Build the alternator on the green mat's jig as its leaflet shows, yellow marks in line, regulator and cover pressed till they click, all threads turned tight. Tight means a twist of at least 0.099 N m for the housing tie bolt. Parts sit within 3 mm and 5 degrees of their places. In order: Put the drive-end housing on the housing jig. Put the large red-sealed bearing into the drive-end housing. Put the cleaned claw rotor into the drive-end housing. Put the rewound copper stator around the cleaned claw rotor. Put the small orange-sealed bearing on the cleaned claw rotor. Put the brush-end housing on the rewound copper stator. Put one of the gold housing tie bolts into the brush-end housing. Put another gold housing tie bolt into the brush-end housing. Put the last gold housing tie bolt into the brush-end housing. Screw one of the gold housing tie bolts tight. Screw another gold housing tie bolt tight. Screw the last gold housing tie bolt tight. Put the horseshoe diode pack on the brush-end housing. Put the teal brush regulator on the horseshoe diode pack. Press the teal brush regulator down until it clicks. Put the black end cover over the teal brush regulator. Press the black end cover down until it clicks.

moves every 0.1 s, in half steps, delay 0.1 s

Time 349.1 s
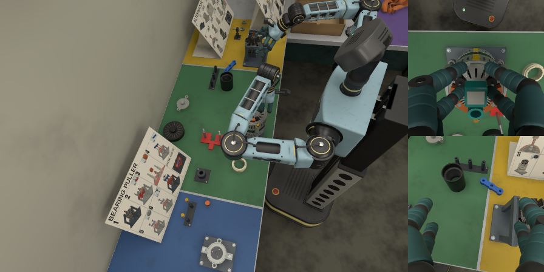C561 R544740508434575505507500600108t519438631i519562631m481562631r481438631e657705505 L541744414505600498476500403020t519518631i519481631m481479632r481521632e503705349

L501508497503500512500
L501508497503500512500
L501506497502500510500
hold
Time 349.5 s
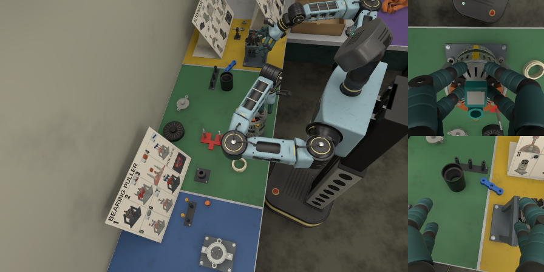C561 R544740508434575505507500600108t519438631i519562631m481562631r481438631e657705505 L541746414500600500476500403020t519518631i519481631m481479632r481521632e503705349

hold
hold
L501500497
L501506497499498498500
L503510496
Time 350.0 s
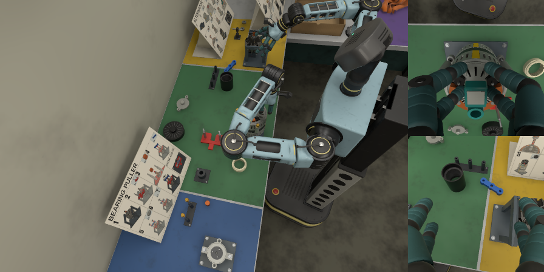C561 R544740508434575505507500600108t519438631i519562631m481562631r481438631e657705505 L541746414497600500476500403020t519518631i519481631m481479632r481521632e503704349

L501512497
L501512497
L501514497
L502514495
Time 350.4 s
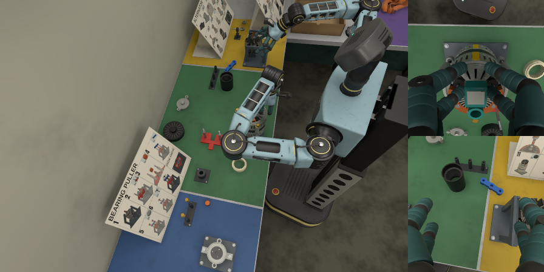C561 R544740508434575505507500600108t519438631i519562631m481562631r481438631e657705505 L541748414498600500477499403020t519518631i519481631m481479632r481521632e503705349

L500514496
L501512497
L501512497
L501512497
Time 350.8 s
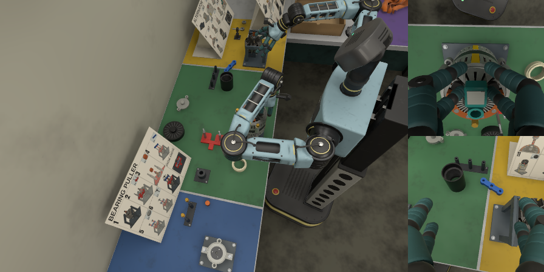C561 R544740508434575505507500600108t519438631i519562631m481562631r481438631e657705505 L541751414498600500477499403020t519518631i519481631m481479632r481521632e503707349

L501512497
L501514497
L501514497
L501514497
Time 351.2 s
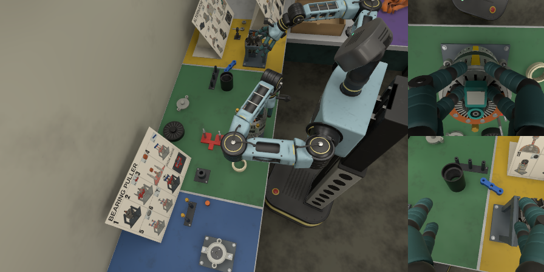C561 R544740508434575505507500600108t519438631i519562631m481562631r481438631e657705505 L541753414498600500477499403020t519518631i519481631m481479632r481521632e503708349

L501512497
L501510497
hold
hold
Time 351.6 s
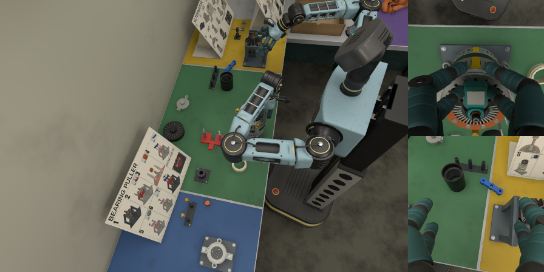C561 R544740508434575505507500600108t519438631i519562631m481562631r481438631e657705505 L541755414498600500476499403020t519518631i519481631m481479632r481521632e503709349

hold
L499500498
hold
hold
L501500497
